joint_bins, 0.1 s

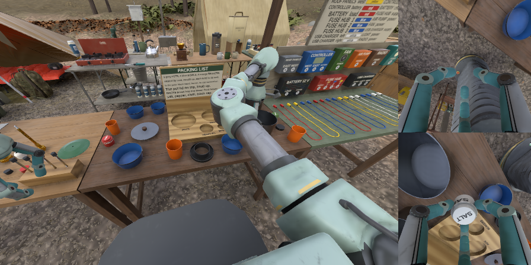R joints 91 -9 75 67 47 131 -34, 578 -402 159, 0 0 -100, -32 95 0, 45, tips 0 -31 146, 26 15 146, -26 15 146. L joints 121 67 -94 123 -114 130 -19, 353 330 241, 0 0 -100, 86 -50 0, 40, tips 0 28 147, 24 -14 147, -24 -14 147. Torso joints 273. Base. Head -15 42. Camera 106 -20 535, 71 -19 -67, -26 -97 0

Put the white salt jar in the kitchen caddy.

124 128 122 113 138 128 145 54 128 128 128 128 128 128 128 128 128 128 128 128 128 128 128 128 72 128 128 128 128 128 128 128 128 128 128 128 128 128 128 128
